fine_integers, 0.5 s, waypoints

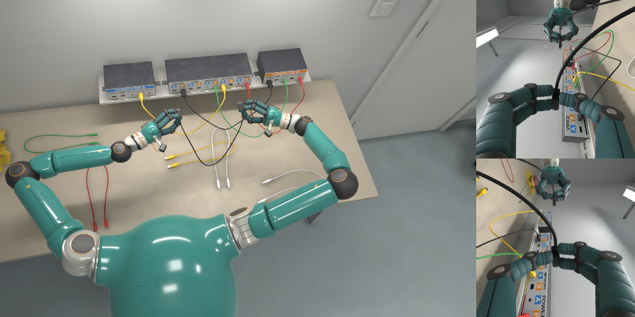R 504 -323 274, 45 89 0, 0 0 100, 5, tips 0 -11 130, 12 10 132, -12 11 130. L 507 -104 274, 43 -90 5, 2 -4 -100, 5, tips 0 12 130, 12 -10 131, -12 -10 131. Base. Camera -192 -51 1347, 42 -18 -89, -21 -97 10
50395,-32264,27362,4644,19615,19573,475,0,-1149,12971,1151,1013,13161,-1151,1060,13038,50676,-10356,27377,-4329,19193,-20164,492,0,1164,12953,1151,-1041,13069,-1152,-1036,13087,0,0,0

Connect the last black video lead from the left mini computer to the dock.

50380,-32174,27408,4641,19625,19561,0,0,1252,10854,1152,-1274,11527,-1152,-1025,11612,50667,-10264,27398,-4331,19185,-20173,0,0,-1160,10933,1151,1042,11586,-1151,1080,11655,921,7934,15
